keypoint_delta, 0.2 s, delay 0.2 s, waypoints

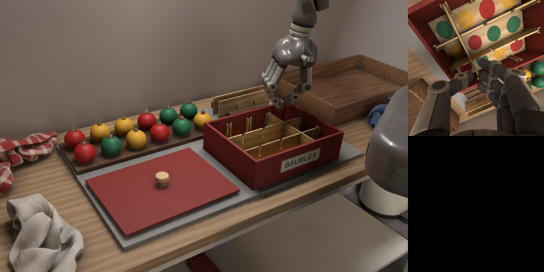R 233 488 1085, -13 99 -2, -99 -13 -11, 8, tips 0 -17 176, 30 15 178, 0 15 178, -30 15 178. Base. Camera 628, 2 49 87, 100 -3 0

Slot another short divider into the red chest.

R474500537493500505502500520t500500500i500500500m500500500r500500500 B500500501
